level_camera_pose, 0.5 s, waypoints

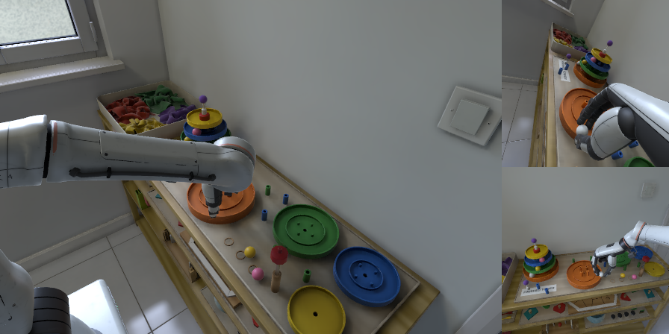R -91 571 569, -12 99 4, -6 -4 100, 19, tips 21 45 176, 33 84 178, 9 87 178, -14 60 80, -31 59 73. Base. Camera 663, 1 61 79, 100 -2 0
R477643392488599504494496600019t500500500i500500500m500500500r500500500l500500500 B500500500

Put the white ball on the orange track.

R461646415466594506472484595004t500508499i500494499m500494499r499499506l501498506
